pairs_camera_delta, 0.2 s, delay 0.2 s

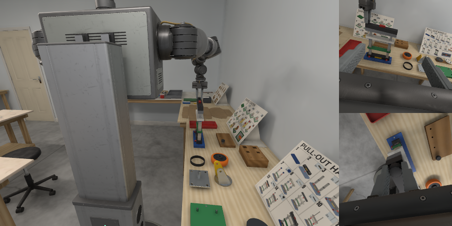R 234 -123 1181, 2 95 32, 95 8 -31, 23. L -235 -169 1026, 98 17 -6, -11 33 -94, 110. Base. Camera 1353, -2 -94 -33

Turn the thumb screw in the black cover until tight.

R: position x=+1 y=+1 z=-1 rotation rx=+0.9 ry=+47.6 rz=+16.5 grip=-23 | L: position x=+0 y=+0 z=+0 | base forward=+0 left=+0 turn_left=+0.0
